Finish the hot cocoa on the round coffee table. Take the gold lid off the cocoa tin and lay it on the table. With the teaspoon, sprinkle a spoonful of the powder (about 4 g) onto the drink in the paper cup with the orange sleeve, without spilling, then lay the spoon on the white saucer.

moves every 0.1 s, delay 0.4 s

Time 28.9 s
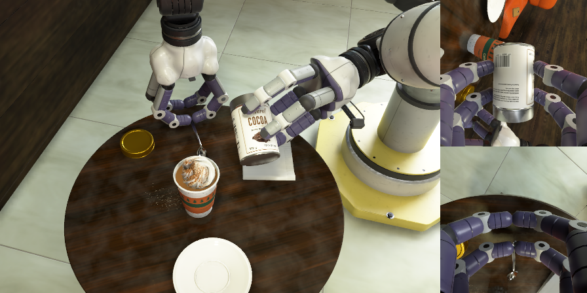C549 R479684433499600501594500534000t529487710i529510711m471514710r471487710e468583549 L518647388417515447507407463068t529546734i529453734m471453734r471547735e609560344

R500502500
Ri500498499
hold
hold
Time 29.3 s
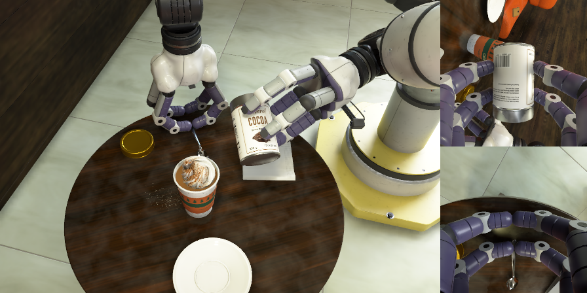C549 R479689433500600500594500534000t529487710i529510710m471514710r471487710e468586549 L518647388417515447507407463068t529546734i529453734m471453734r471547735e609560344

Rt501500500i500500499m500499499r500501500
Rt500495500i500506500m500504500r500496501
Rt500489501i500514500m500509500r500490501
Rt500488502i500515501m500510501r500489501
Rt500491502m500508501r500490501
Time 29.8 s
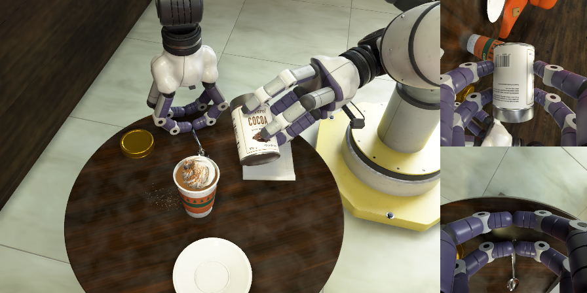C549 R479689433500600500594500534000t529487710i529510710m471514710r471487710e468586549 L518647388417515447507407463068t529546734i529453734m471453734r471547735e609560344

R500501500t500494501i500505500m500504500r500495500
Ri500501500r500498500
Rt500498500
Ri500499500
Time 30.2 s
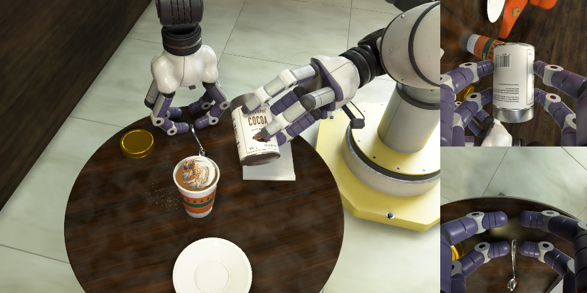C549 R479689433500600500594500534020t529477711i529523711m471522711r471478711e468586549 L518647388417515447507407463068t529546734i529453734m471453734r471547735e609560344

Rt500501500
hold
Rr500501500
Rt500501500
R500498500t500501500
R500494500t501502500
R503492501t500501500
R508493503
R510498503e500495500
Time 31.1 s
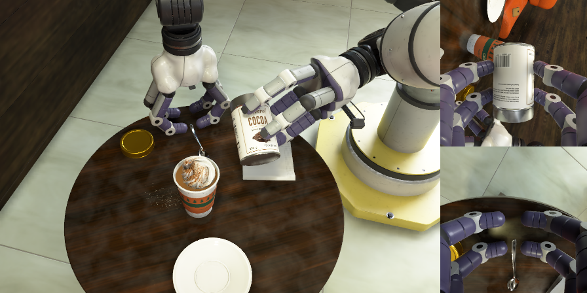C549 R479689433500600500594500534024t529474710i529524710m471524710r471476710e468586549 L518647388417515447507407463068t529546734i529453734m471453734r471547735e609560344

R507503502r500499500
R505506501 L500500500
R502506501
R500504500
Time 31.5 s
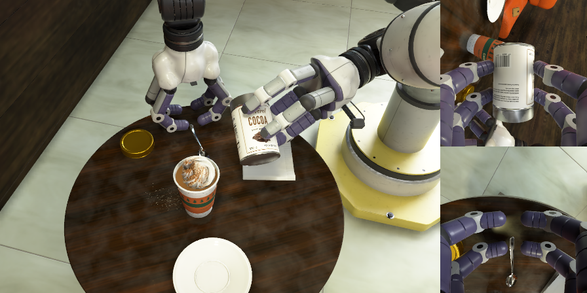C549 R480687434500600500594500534023t530476710i529524710m471524710r471476710e468585550 L518647388417515447507407463068t529546734i529453734m471453734r471547735e609560344

R500501500
R499497500r500500501
R496494499
R493494498
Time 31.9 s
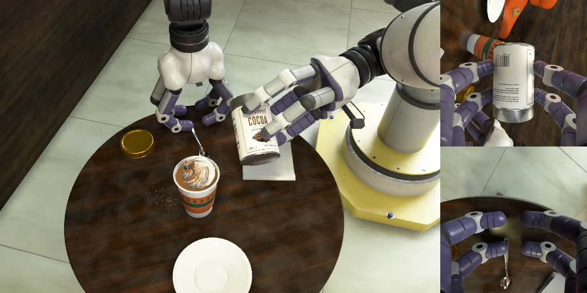C549 R483688434500600500594500534023t529476710i529524710m471524710r471476710e468585550 L518647388417515447507407463068t529546734i529453734m471453734r471547735e609560344

R491497497
R492500497
hold
R499500499
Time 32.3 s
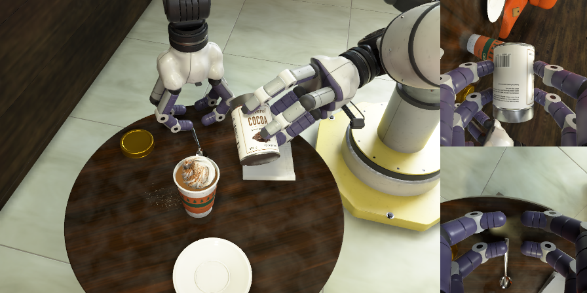C549 R482688434500600500594500534023t529476710i529524710m471524710r471476711e468585550 L518647388417515447507407463068t529546734i529453734m471453734r471547735e609560344

hold
hold
R501501500500502500500
R501503500500504500500
